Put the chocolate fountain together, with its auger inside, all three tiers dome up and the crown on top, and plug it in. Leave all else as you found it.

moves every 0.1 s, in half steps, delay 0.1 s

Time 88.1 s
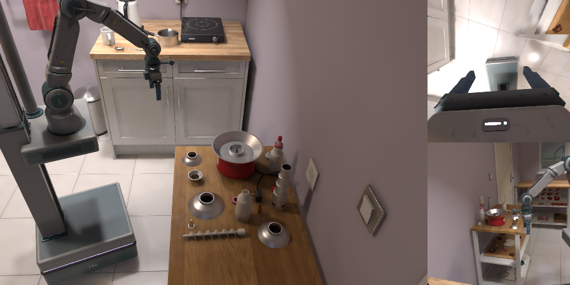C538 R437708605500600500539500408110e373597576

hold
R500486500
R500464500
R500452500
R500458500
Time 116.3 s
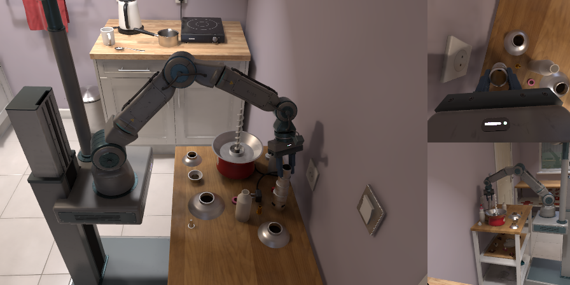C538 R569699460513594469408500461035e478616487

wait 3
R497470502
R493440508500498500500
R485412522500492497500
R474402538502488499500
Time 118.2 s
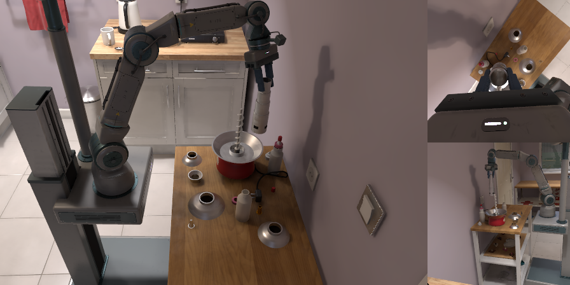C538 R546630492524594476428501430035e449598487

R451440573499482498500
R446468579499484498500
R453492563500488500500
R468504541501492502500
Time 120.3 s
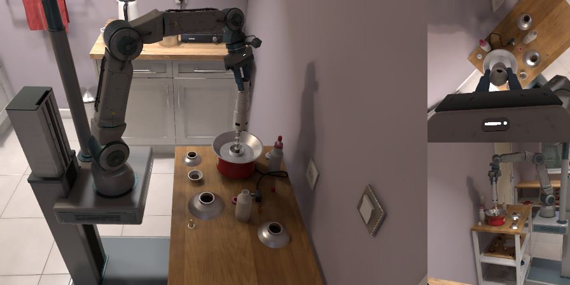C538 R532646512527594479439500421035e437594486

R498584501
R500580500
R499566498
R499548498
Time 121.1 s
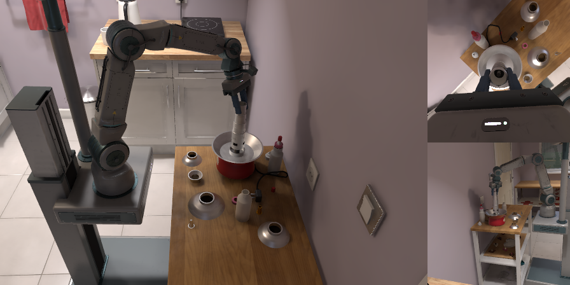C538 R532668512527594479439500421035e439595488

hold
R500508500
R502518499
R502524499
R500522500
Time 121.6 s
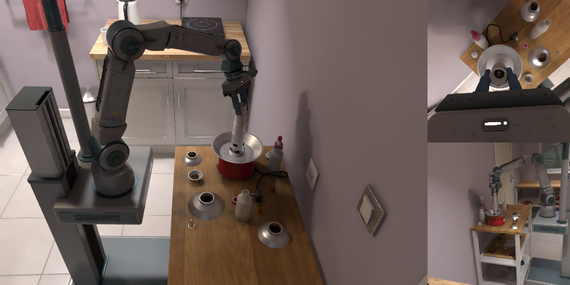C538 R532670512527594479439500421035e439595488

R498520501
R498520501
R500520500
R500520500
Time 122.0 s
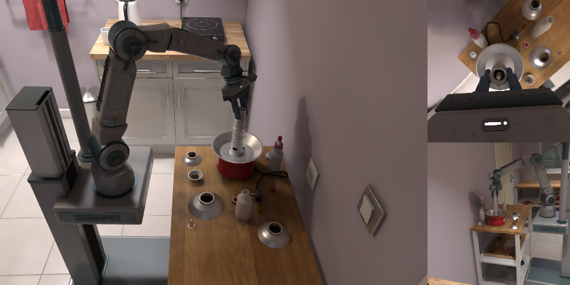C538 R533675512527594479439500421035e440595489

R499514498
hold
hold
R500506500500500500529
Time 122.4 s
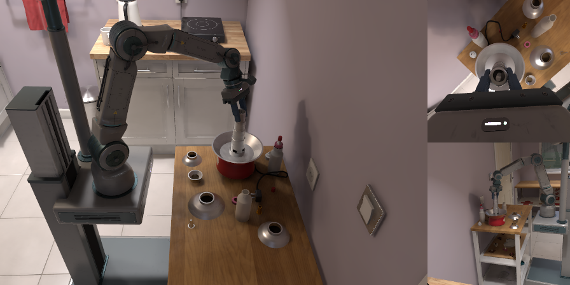C538 R532677512527594479439500421035e441595489

hold
hold
hold
hold
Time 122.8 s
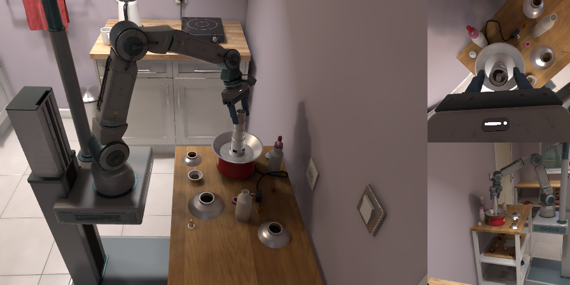C538 R533678512527594479439500421064e441595489

hold
R493474503501498502500
R485446507501496502518
R475420497503490507500
R469416484506482513500
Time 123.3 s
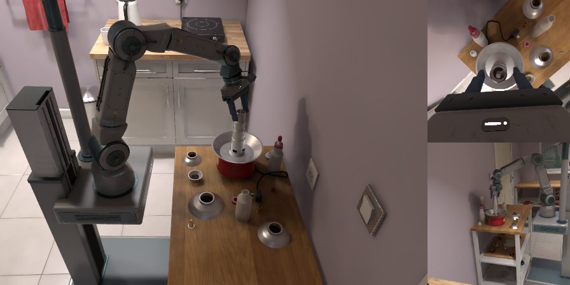C538 R532675512527594480440500420064e439595488

R470424465508476517500
R471442457511472520500
R473466453512470521500
R475488453510468522500
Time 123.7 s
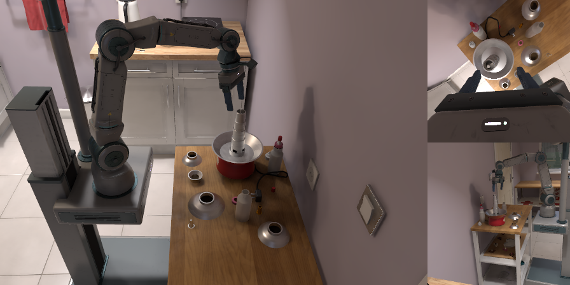C538 R525658507519598489453499412082e432592481

R474516454506468523500
R475540456503468523500
R476558458503470523500
R475566456503470523500
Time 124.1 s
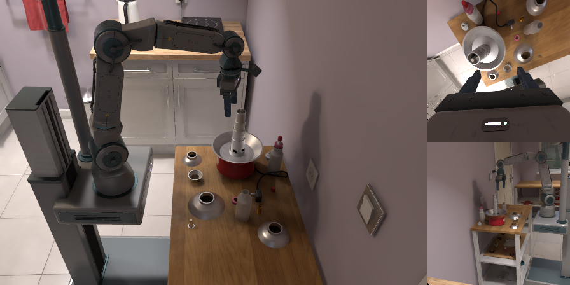C538 R520660498505600497474498403082e432592479

R473568457502470524500
R473570457502468524500
R475570456500468526500
R477570455499470524500
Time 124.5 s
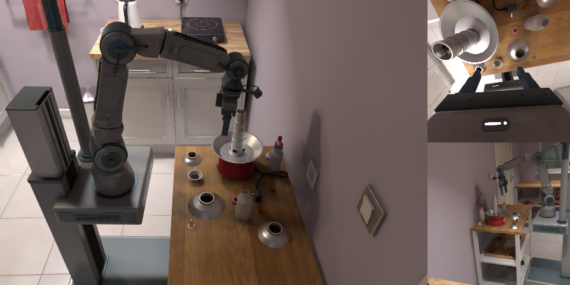C538 R515672490491600498493497400082e437593479

R477568455497470522500
R475568453497468522500
R475568453496468524500
R478568453493470523500
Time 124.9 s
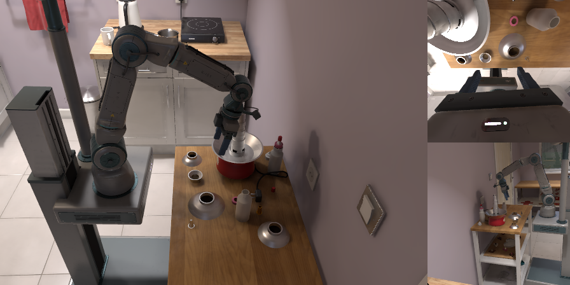C538 R510688479474596492519497402082e445596480

R478568453492470522500
R477566452492468522500
R477566452492468522500
R478566451489470522500e548528518
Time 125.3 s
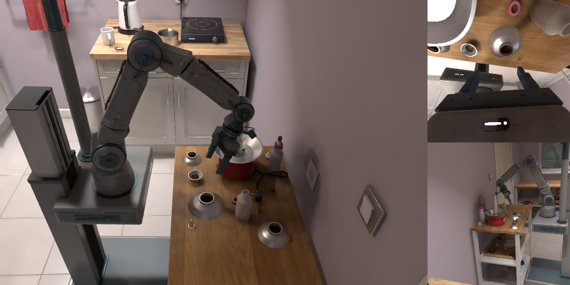C538 R505702470461590481541498409082e455600481

R479568455489472519500
R482568461491474517500
R489558473496482511500
R496546488498492504500
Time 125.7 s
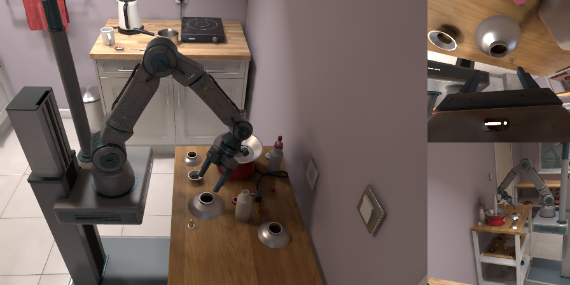C538 R501716461454582466558499419082e465606484

R499528498
R500514500
R502504499500500500500
hold
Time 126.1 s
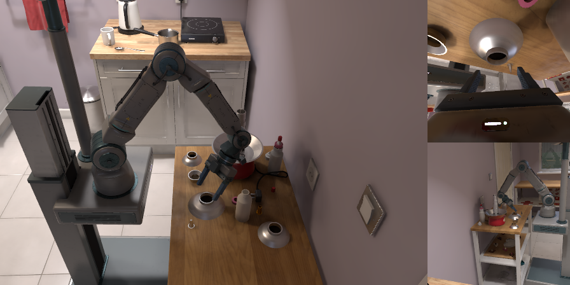C538 R501723459454581464561500421082e470609485

hold
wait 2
R498516501
R497532502
R498536501
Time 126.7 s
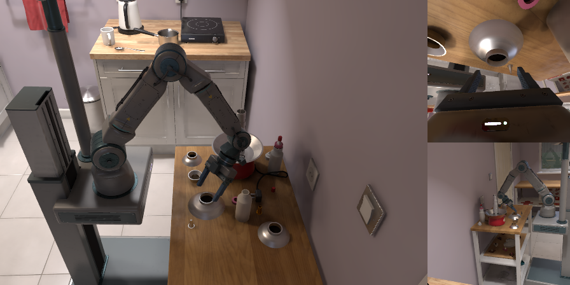C538 R500725459454581464561500421082e471610485

R501530502
R500524500
R500522500
R500514500
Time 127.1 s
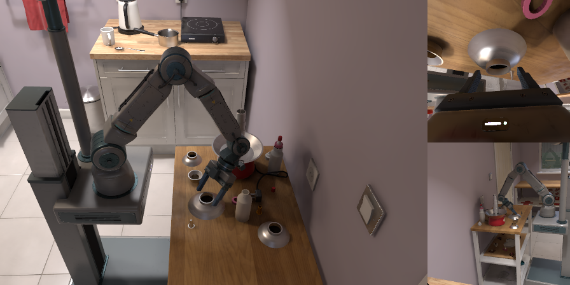C538 R500730459454581464561500421082e475613486

hold
hold
R500500500500500500460
R500500500501500502460
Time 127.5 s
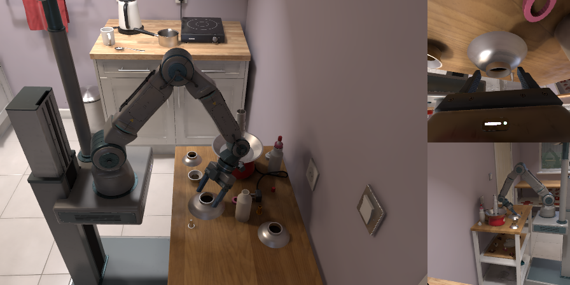C538 R500732459454581464561500421081e476614487

R500500500501500502460
R500500500500500500490
R498500501500500500490
R500500500500500500490
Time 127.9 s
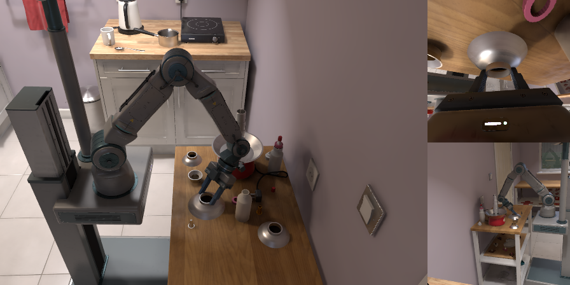C538 R500732459453581464561500421054e476614487

hold
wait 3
R500472500500498500500
R502444503500494500500
R507414512500486500500
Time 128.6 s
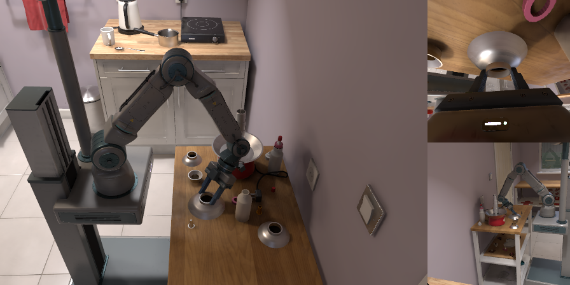C538 R500731459454581464561500421054e475613486

R515402522500476500500
R519394531500468500500
R521394532500462500500
R525396534500460500500
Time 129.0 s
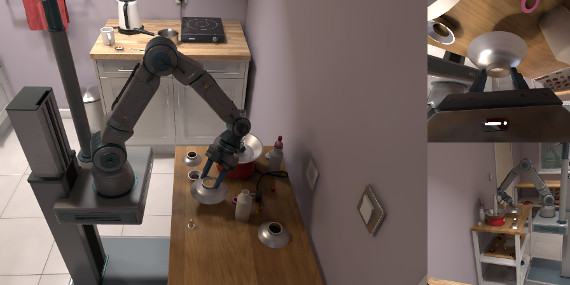C538 R503712463460581458573500431054e462604486

R525396534498462501500
R524398537498462501500
R524398537500460500500
R526396536500460500500
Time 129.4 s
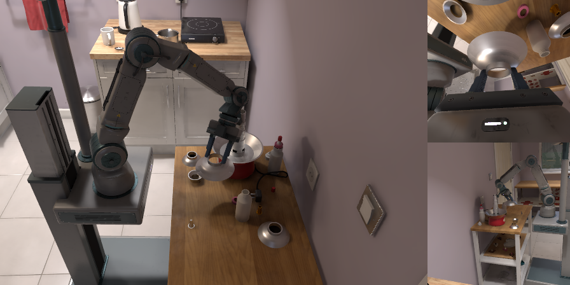C538 R507693469471581449587500451054e450598485

R525396534500462500500
R526398538500462500500
R527402540500460500500
R530412547500460500500
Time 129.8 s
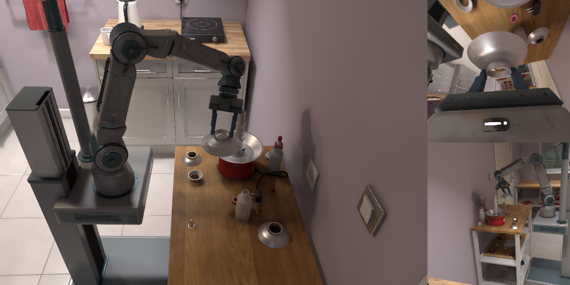C538 R512672477487581443597500477054e440595483

R534426555500462500500
R539448568500462500500
R545466579500460500500
R550486591500460500500
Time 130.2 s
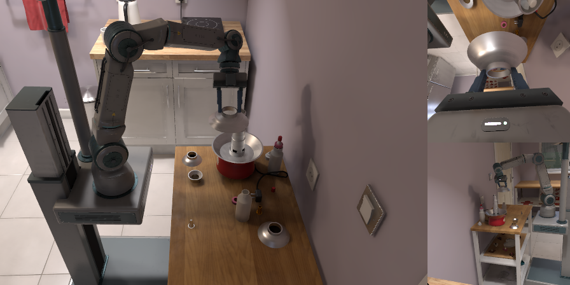C538 R518654487503581442600500504054e438594485

R552504594500462500500
R545538582500468500500
R533562561500476500500
R516564533
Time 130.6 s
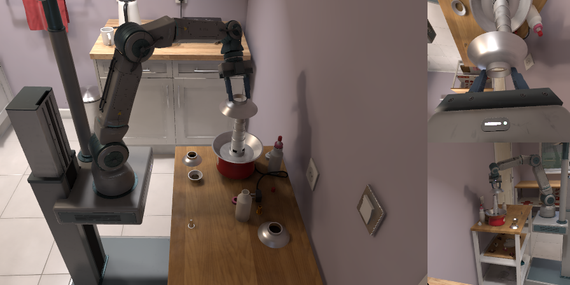C538 R529654508519581445594500533054e445597491

R506548513502496499500
R501530502
R499516498
R499506498500500500500
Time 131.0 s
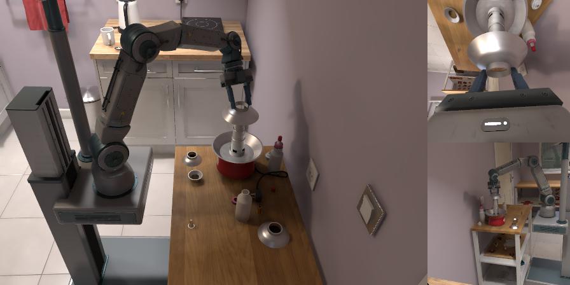C538 R531665512523581447592500539054e448599493

hold
hold
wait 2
R502510499
R503524498
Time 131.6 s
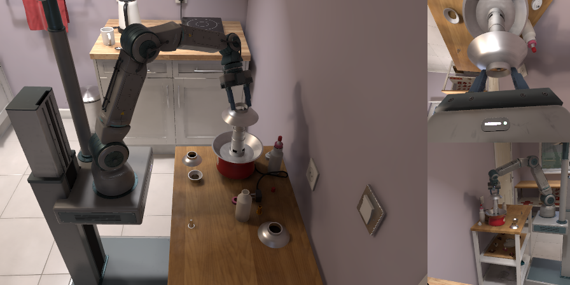C538 R531666512523581447592500539054e448599493

R503544498
R500558497
R499566498
R500564500e512508518
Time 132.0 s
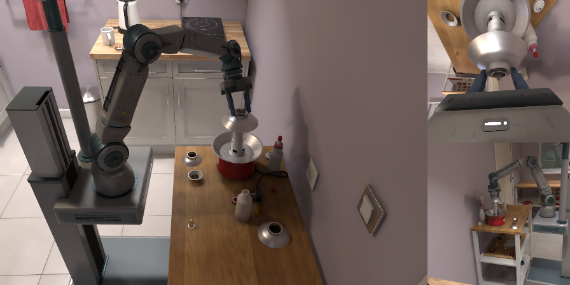C538 R532672512523581447592500539054e450600494

R498554501
R498540501
R499528498
R500524500
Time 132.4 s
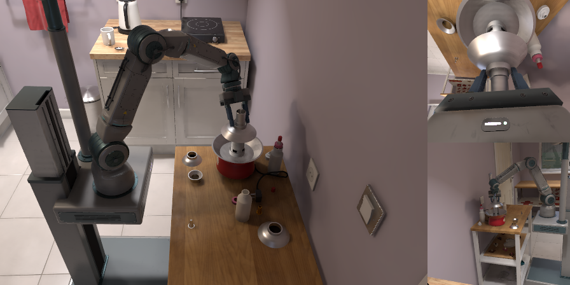C538 R532685512523581446592500539054e452601497

R500528500
R500536500
R500540500
R500536500
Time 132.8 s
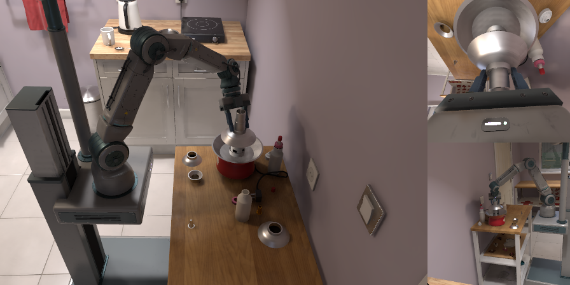C538 R532691512523581446592500539054e454603499

R498528501
R500520500
R500510500
hold
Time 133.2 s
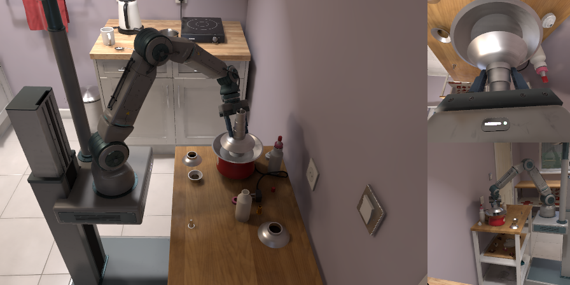C538 R532697512523581446592500539054e456604500

hold
R500502500501500502528
hold
R500502500
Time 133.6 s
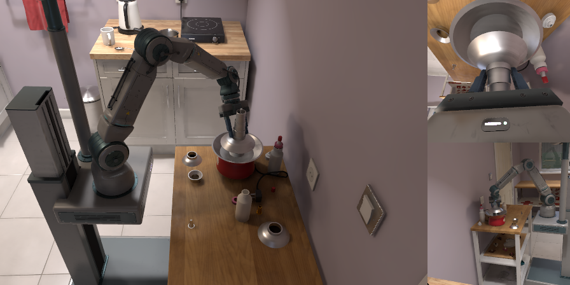C538 R532698512523581446592500539066e457604500

hold
hold
hold
R493478513
R487454528500500500494
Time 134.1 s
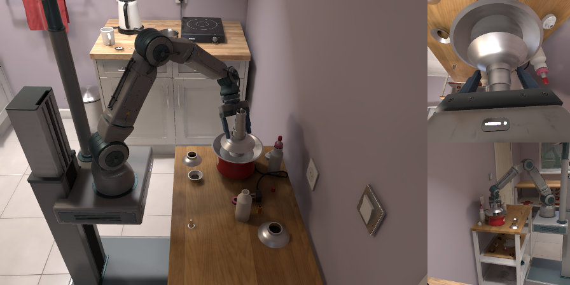C538 R532698512522582447592500539082e457605500

R484426538500502500500
R485410535500504500500
R493400513500508500500
R503404485500512500500
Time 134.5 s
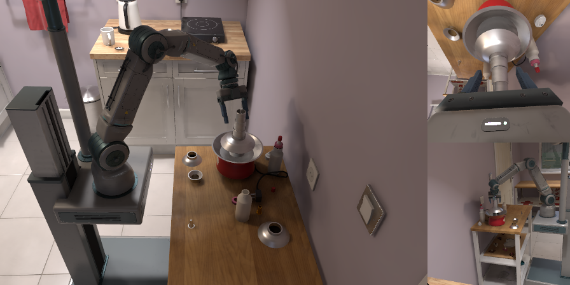C538 R529682519522582446593500537076e453602500

R519434444500514500500
R530470412498514501500
R534492396497514500500
R536500394499514498500
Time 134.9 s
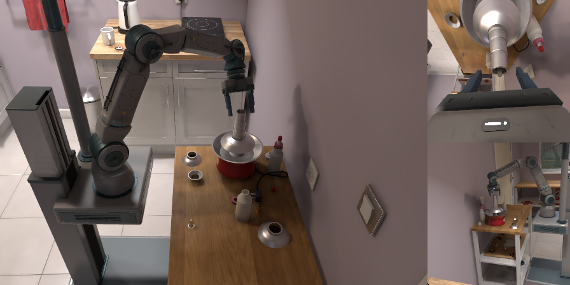C538 R533671506516581444596500528076e451600495

R536504394500512500500
R536510394500512500500
R534520396500514500500
R534530399500514500500
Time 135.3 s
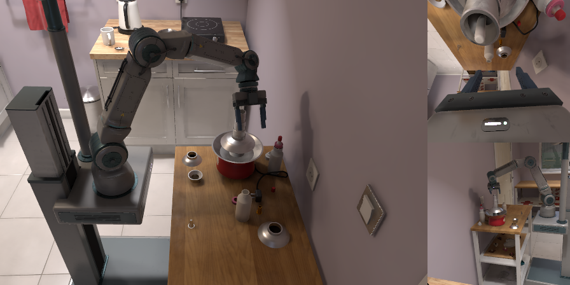C538 R540672485511581443598500519076e454600490

R532540403500514500500
R532548405499514498500
R530560412499512498500
R529568418500512500500
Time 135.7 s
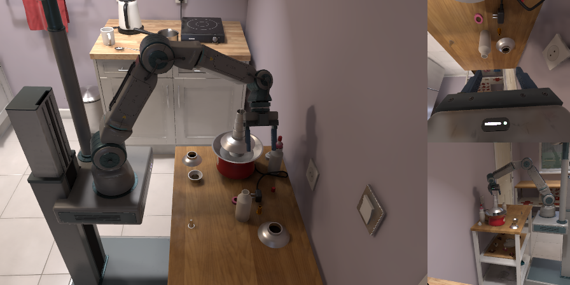C538 R547681465505581442600500509076e461603486

R527572422500512500500
R526574423500512500500
R524578424500512500500
R523578426499512498500
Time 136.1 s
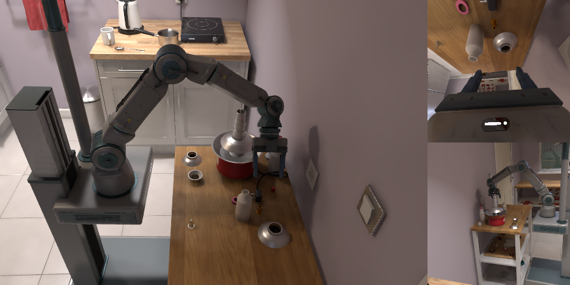C538 R552696449500581442600501500076e472610483

R525578426499514498500
R524576427500512500500
R522578431500512500500
R519576441500510500500
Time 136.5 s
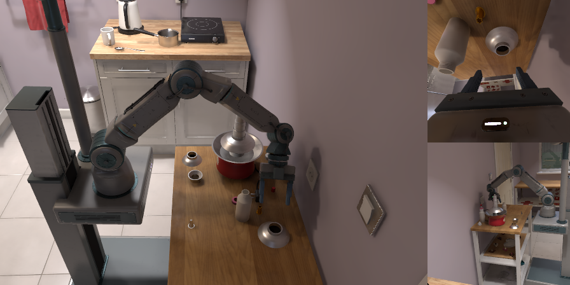C538 R558712434494581442600501491076e483620478

R513564464
R505546483
R500524497
R500512500
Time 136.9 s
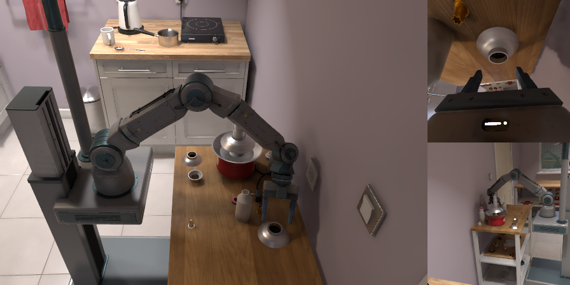C538 R560723427492581442599501487076e491628474

R500506500
hold
hold
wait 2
R500514500
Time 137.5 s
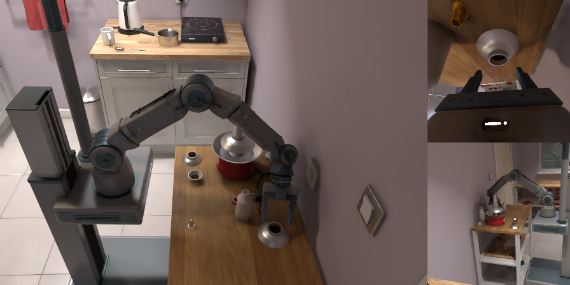C538 R560725427492581442599500488076e492629475

R502528499499502498500
R500534497
R502528499
R500524500
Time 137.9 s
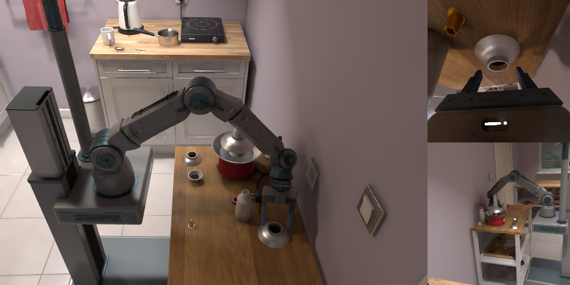C538 R560730427492581441599500487076e493631475

R500522500
hold
R498504501
hold
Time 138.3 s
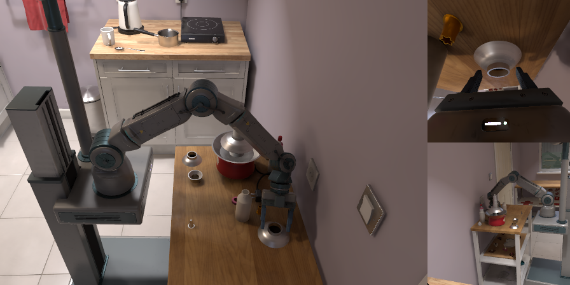C538 R560733427493581441599500487076e495634475

R500500500500500500460
R500500500500500500460
R500500500500500500460
R500500500500500500490
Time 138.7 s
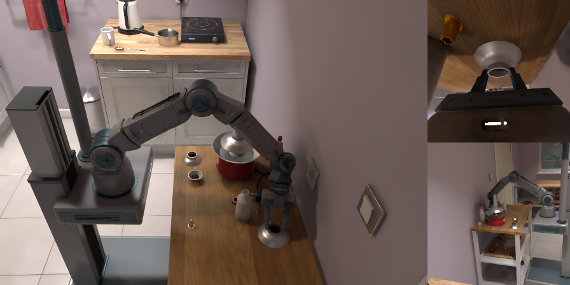C538 R560733427493581441599500487048e495634475

R500500500500500500490
R500500500500500500490
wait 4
R500472503
R498442507
R496414524502498499500
R493402539500496500500
